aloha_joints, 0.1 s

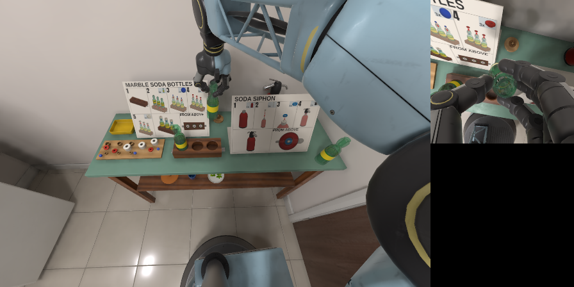R joints -71 29 37 74 -23 65 104, -1 799 317, 1 32 -95, 100 7 3, 30, tips 0 -25 175, 30 3 175, 0 28 179, -30 2 175. Torso joints 335. Base. Head 83 55. Camera -52 275 674, 7 56 -82, 99 -12 0
[-1.245, 0.501, 0.650, 1.289, -0.409, 1.139, 1.824, 0.20, 0.000, -0.025, 0.175, 0.030, 0.003, 0.175, 0.000, 0.028, 0.179, -0.030, 0.002, 0.175, 0.335, 0.000, 0.000, 0.000, 1.455, 0.968]

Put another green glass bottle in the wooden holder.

[-1.241, 0.445, 0.669, 1.421, -0.386, 1.065, 1.835, 0.10, 0.000, -0.015, 0.172, 0.030, 0.002, 0.175, 0.000, 0.013, 0.175, -0.030, 0.003, 0.175, 0.335, 0.000, 0.000, 0.000, 1.452, 0.968]
